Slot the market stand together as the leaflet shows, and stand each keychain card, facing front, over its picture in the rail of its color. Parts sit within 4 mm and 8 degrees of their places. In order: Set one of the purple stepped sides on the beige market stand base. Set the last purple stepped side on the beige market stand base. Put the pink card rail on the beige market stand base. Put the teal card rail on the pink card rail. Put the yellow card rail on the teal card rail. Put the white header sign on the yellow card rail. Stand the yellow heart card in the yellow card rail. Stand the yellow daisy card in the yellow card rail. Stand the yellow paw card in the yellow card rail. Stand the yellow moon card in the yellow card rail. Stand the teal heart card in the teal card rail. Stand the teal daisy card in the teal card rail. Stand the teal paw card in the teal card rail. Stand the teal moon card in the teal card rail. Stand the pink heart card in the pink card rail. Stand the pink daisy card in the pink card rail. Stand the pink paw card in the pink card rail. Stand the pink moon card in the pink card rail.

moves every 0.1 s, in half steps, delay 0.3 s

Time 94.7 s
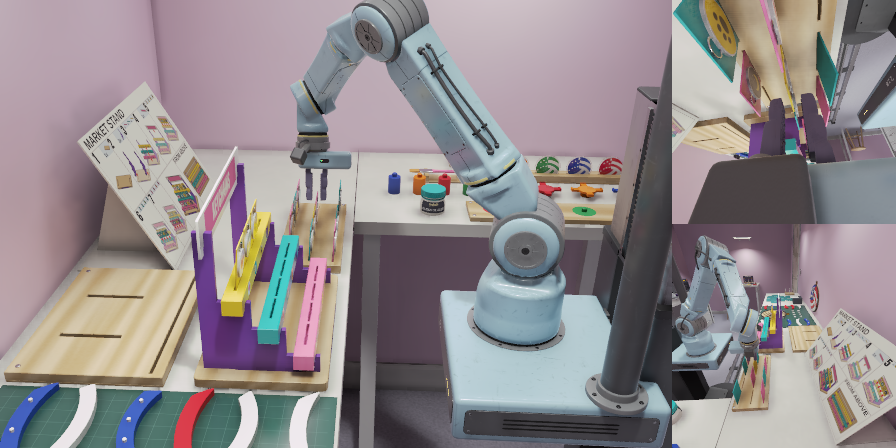C526 R486645578499597475600500497016e519549532

R503516500
hold
hold
R500498500500500500484
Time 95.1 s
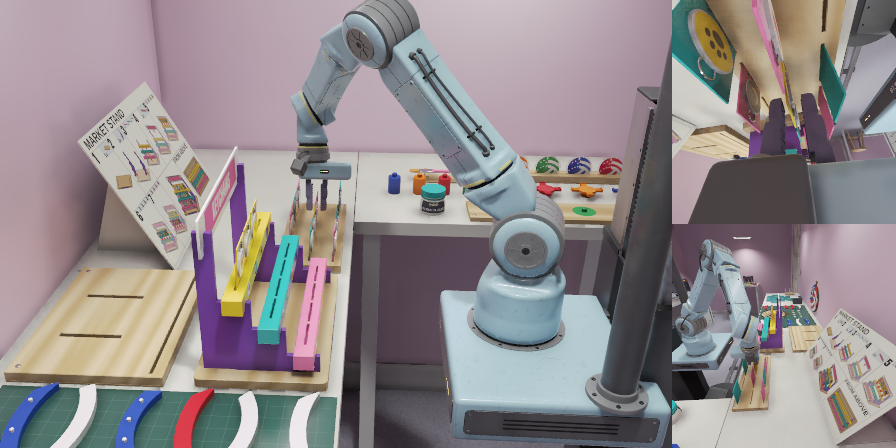C526 R486651578499597474600500496016e516552533

hold
hold
hold
hold
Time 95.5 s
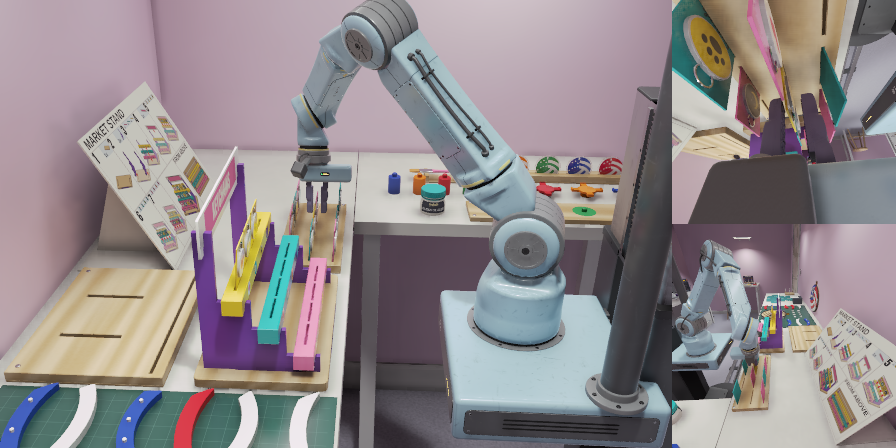C526 R486652578499597474600500496016e515552533

hold
hold
hold
R500478500
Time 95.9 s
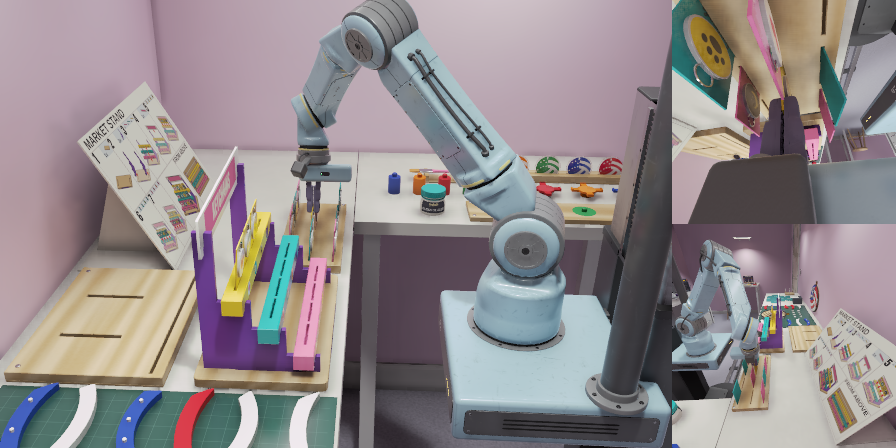C526 R486652578499597474600500496001e515552533

R500452500
R502426499
R498414497
R493412488
R484418475498498501500
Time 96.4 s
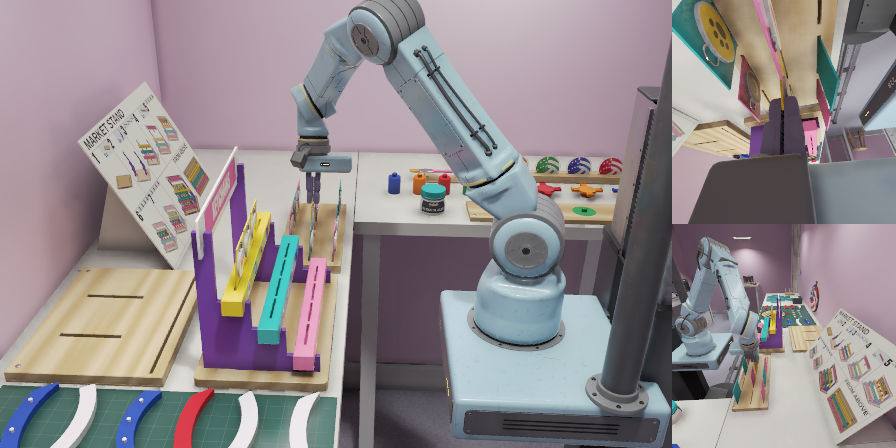C526 R486645578499597474600500496001e518550532

R471430455
R459446439500500503500
R452454426
R452456423501500504500
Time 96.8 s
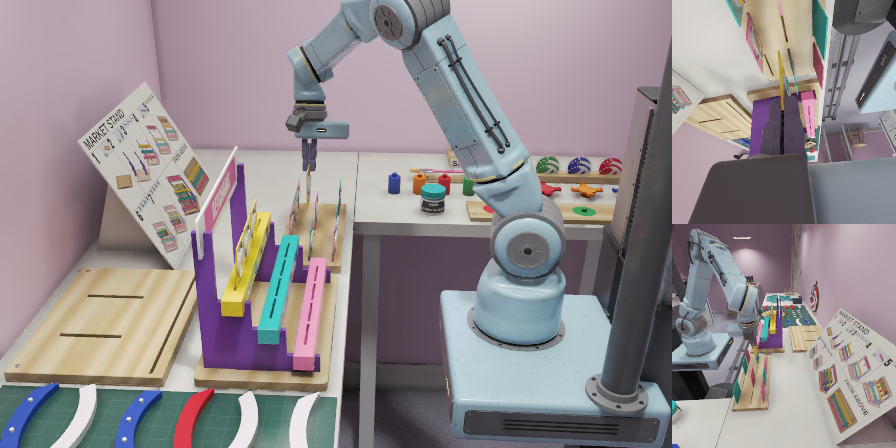C526 R483626574498597474600501496001e526543527

R453460421
R457466417500500503500
R466478413500500503500
R477488407
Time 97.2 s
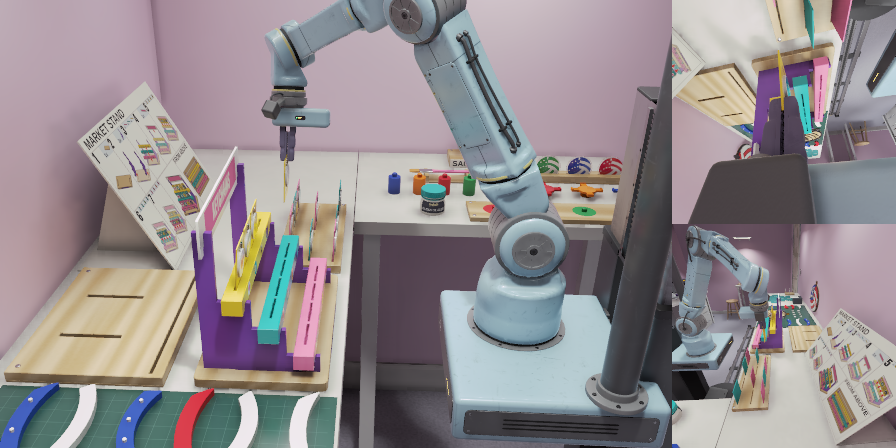C526 R473616558496597475600503496001e531540519

R483496405
R486504412
R489510433
R492514456
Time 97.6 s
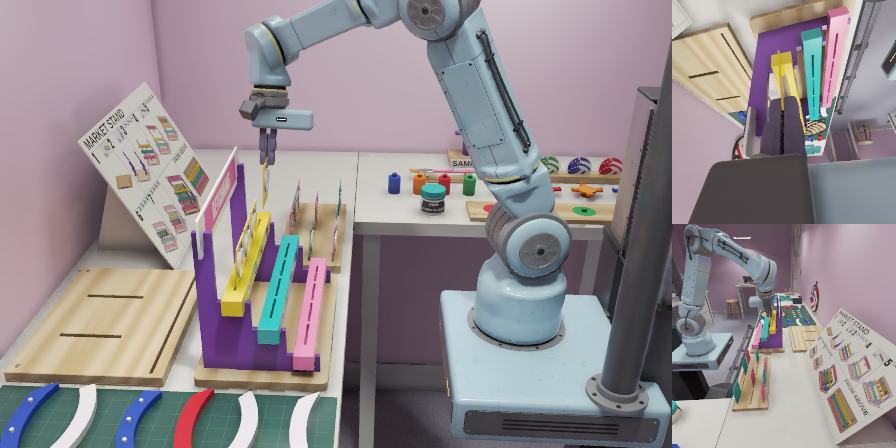C526 R467612538495597475600504496001e535537511

R494510479
hold
hold
hold
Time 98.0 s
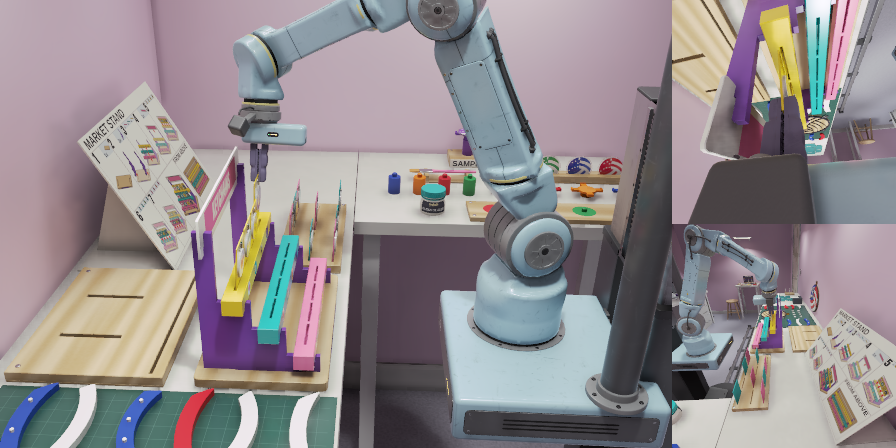C526 R465614525495597475600504496001e537536507

R503504500502500499500
R506508501
R504512499
R503514500
R500518500
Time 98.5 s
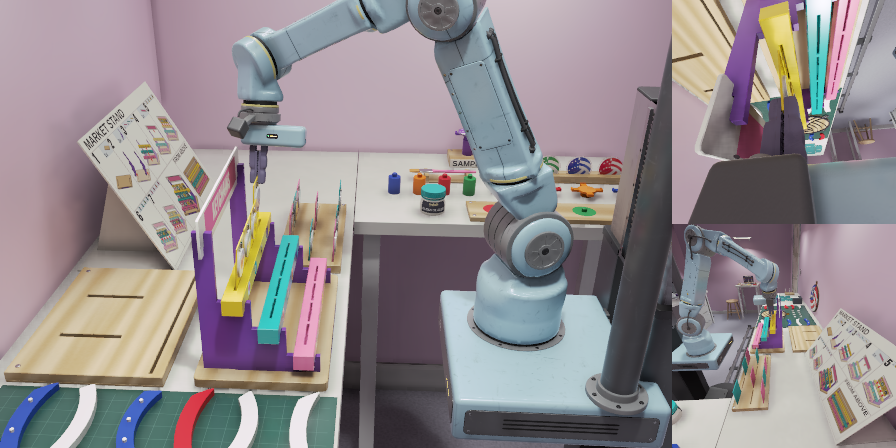C526 R465615525495597475600504496001e537536506

R498520501
R498514501
R500506500
R500502500502500499500e496504491
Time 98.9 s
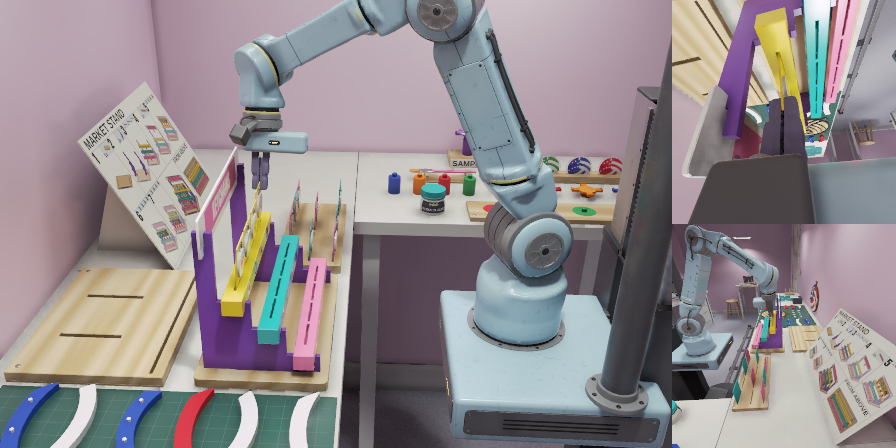C526 R466618525495597475600504496001e537537506

hold
hold
R500502500500500500510
hold
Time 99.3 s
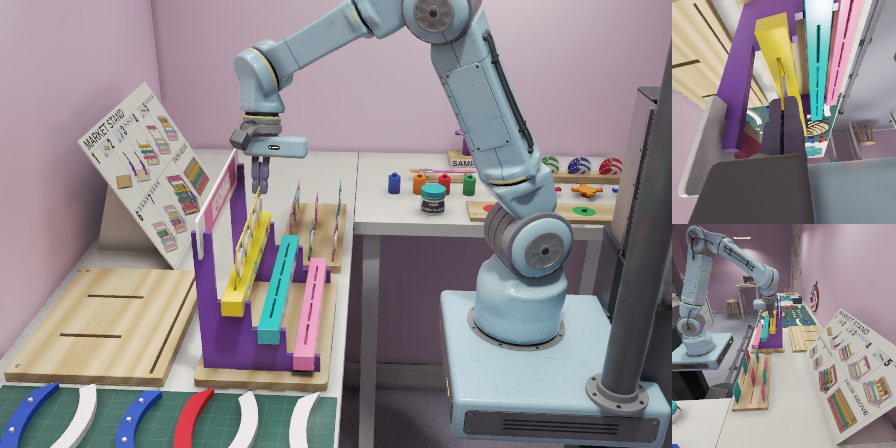C526 R465619525495597475600504496001e535537505

hold
R502500499
hold
R500500500
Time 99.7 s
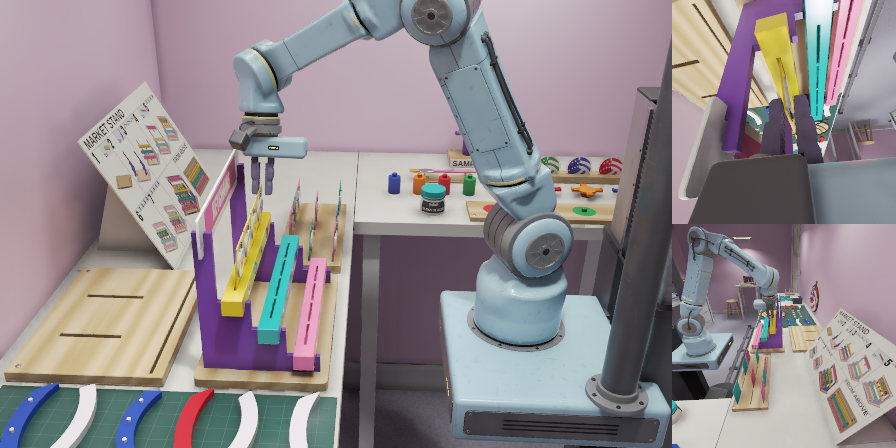C526 R465619525496597475600503496016e535537505

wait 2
R497484512
R496468531
R503472563
R514490588
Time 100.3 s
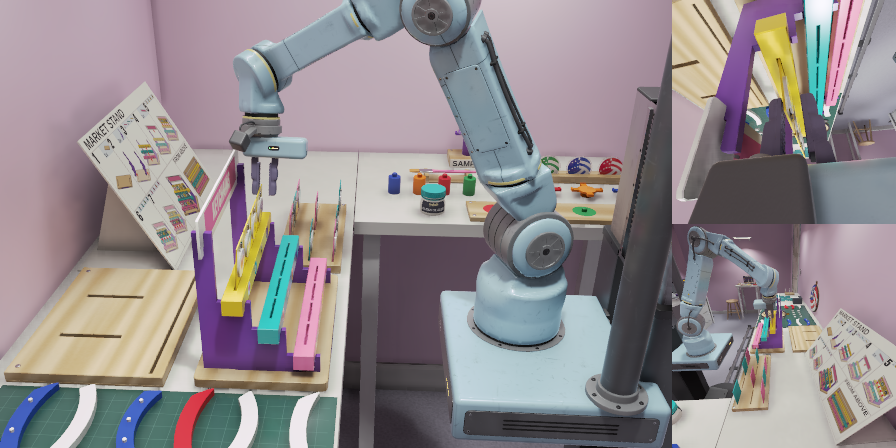C526 R465620525496597475600503496016e535537505

R526510598
R537524595
R542532591
R543536593500500497500
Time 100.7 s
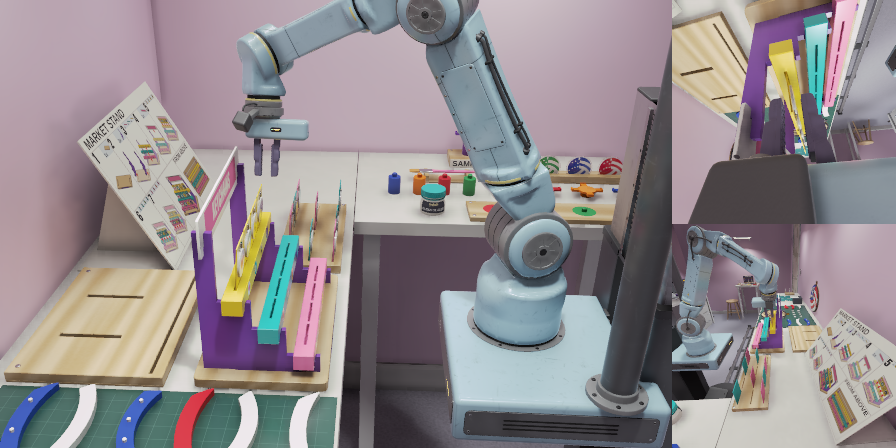C526 R466615537496597475600503496016e534538510

R544536592
R543536590
R544536592
R542536591499500498500
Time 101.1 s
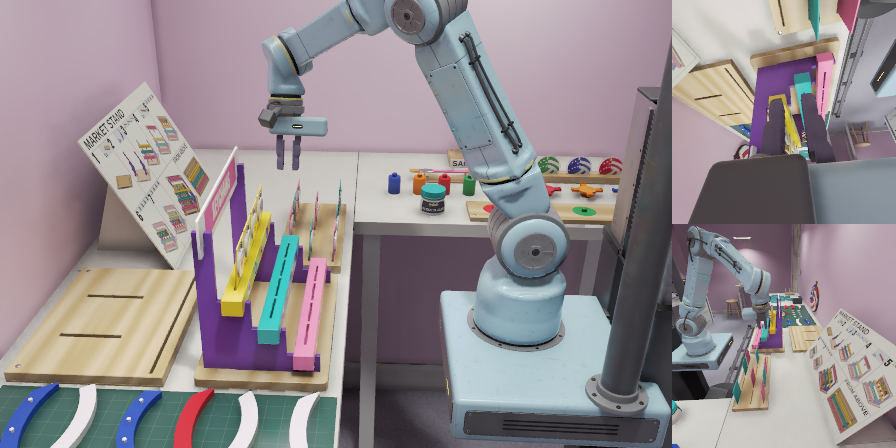C526 R475621558497597475600502496016e530540518

R542536591
R543536593
R544534592502500499500
R542534591
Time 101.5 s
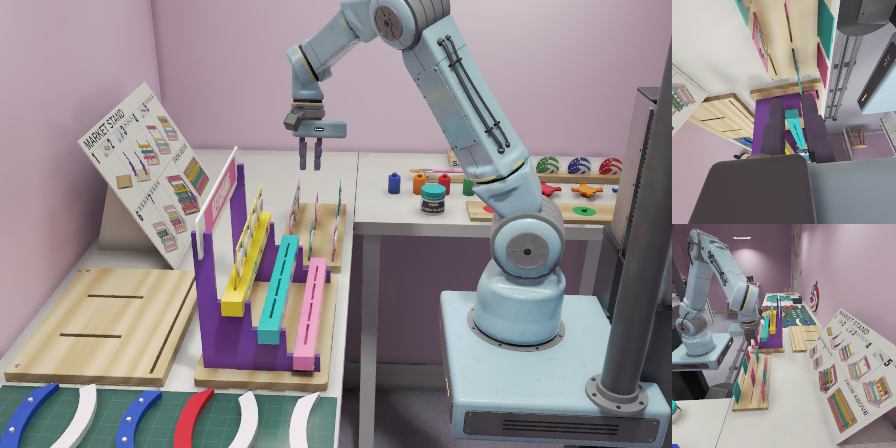C526 R484629578498597474600501496016e526544529

R539536588500502497500
R537536579
R525536556
R510532530
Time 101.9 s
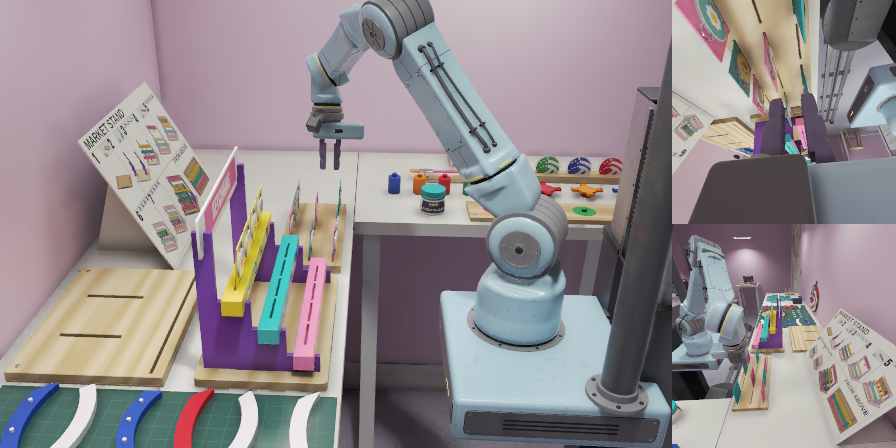C526 R493637598498597474600501496016e522551544

R501520512
hold
R500500500
hold
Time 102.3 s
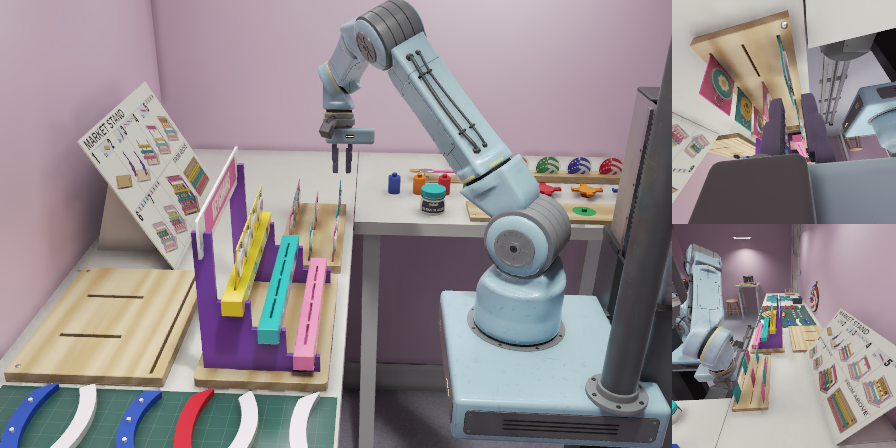C526 R498644611499597474600500496016e520558554

hold
hold
R500518500500498500500
R500534500e484516505
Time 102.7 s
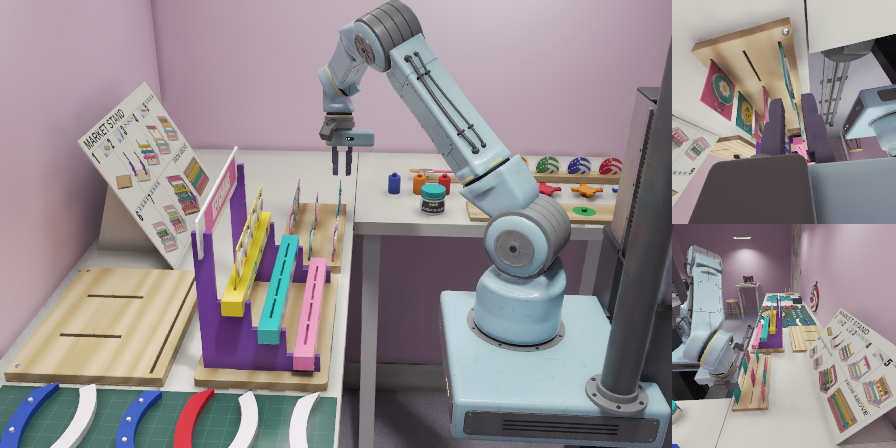C526 R498645611499597474600500496016e520559555

R502538499
R502528499
R503516500
hold
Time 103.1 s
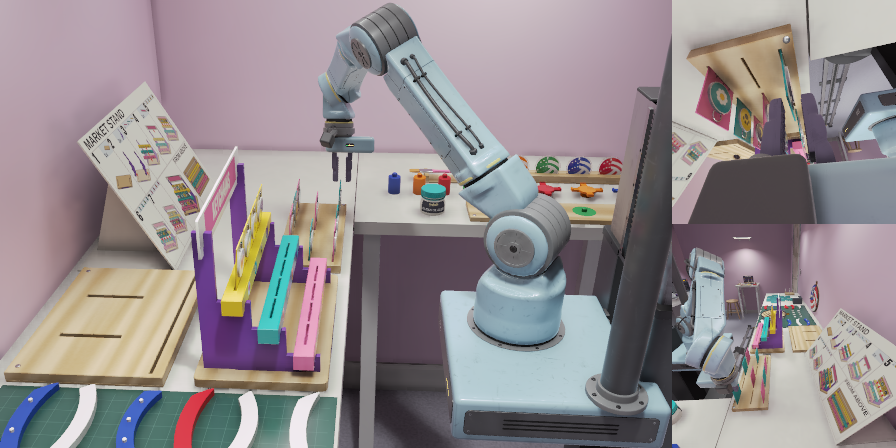C526 R498650611500597474600500496016e519560555

hold
R500500500500500500484
hold
hold
hold
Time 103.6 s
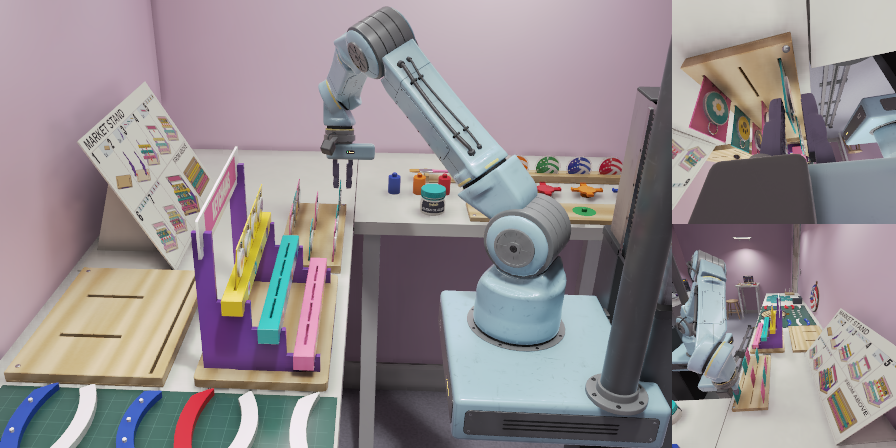C526 R499653611499597474600500496016e517562556

hold
hold
R500476500
R500448500
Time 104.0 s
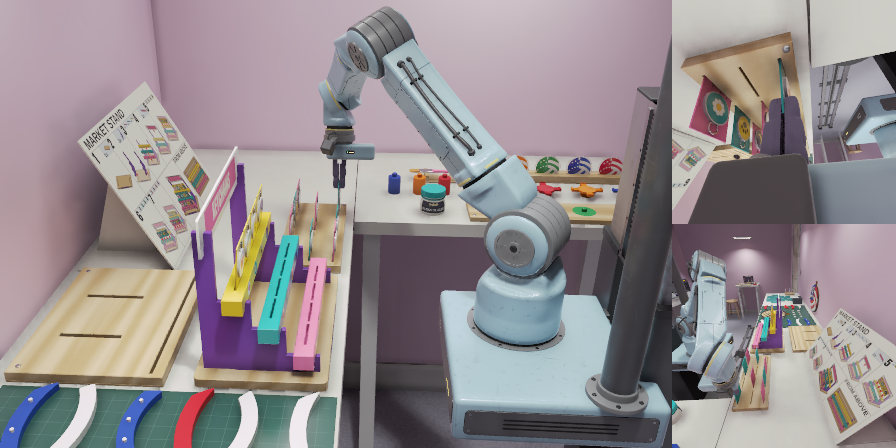C526 R499653611499597474600500496001e517562556

R499422498
R499410496
R496414481
R488430461
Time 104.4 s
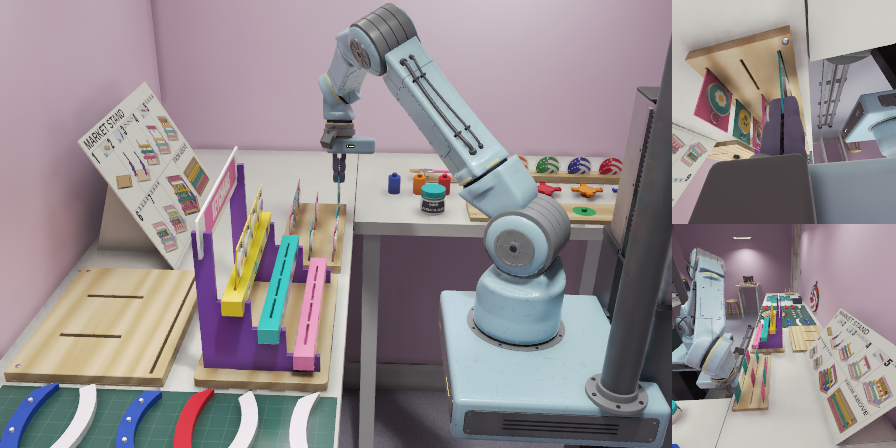C526 R499647611499597474600500496001e519560555

R478458434
R472478413500500503500
R470488400
R470492397
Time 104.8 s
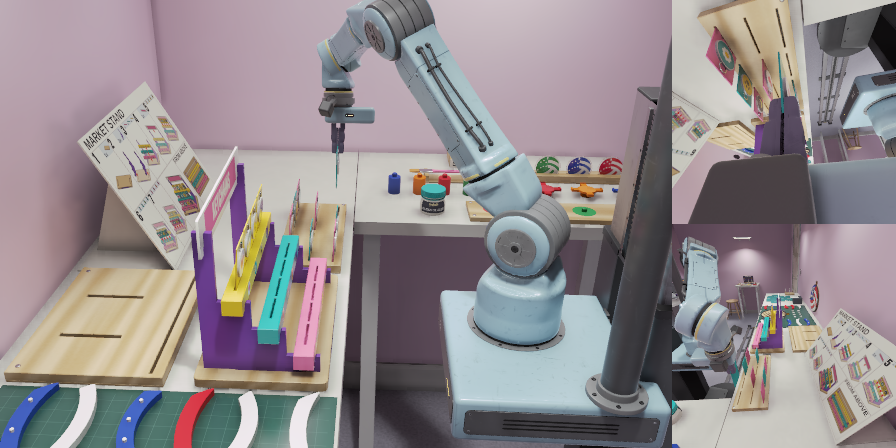C526 R498630607499597475600500496001e524552548

R468494399
R468492399500500503500
R470490400
R471490399e523480445
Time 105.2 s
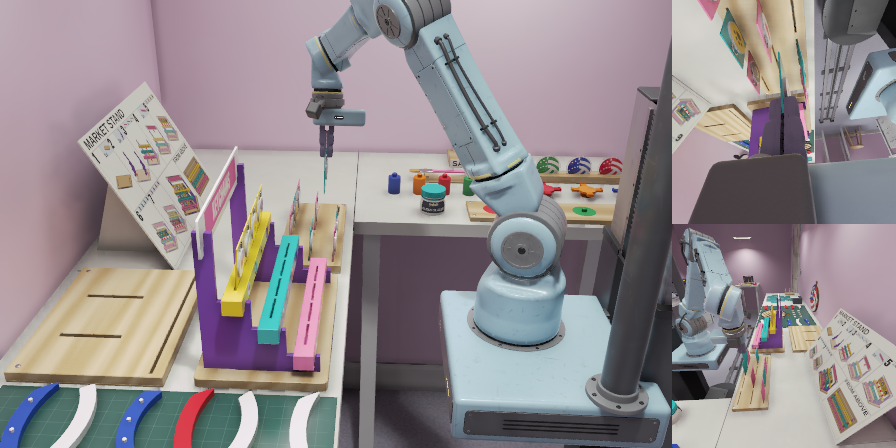C526 R491626587498597475600501496001e528544534

R470494397498500501500e523482448
R473494395
R478494398
R483496395
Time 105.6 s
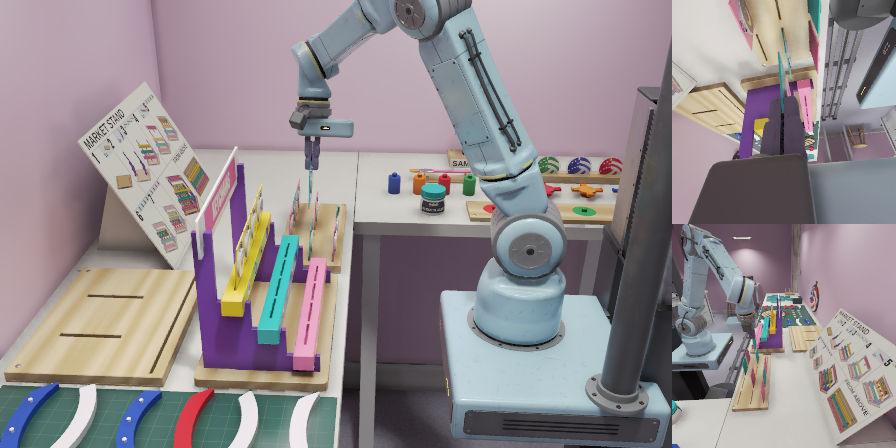C526 R485624565497597475600503496001e534538521

R488498394
R492500393
R493500395
R492500396
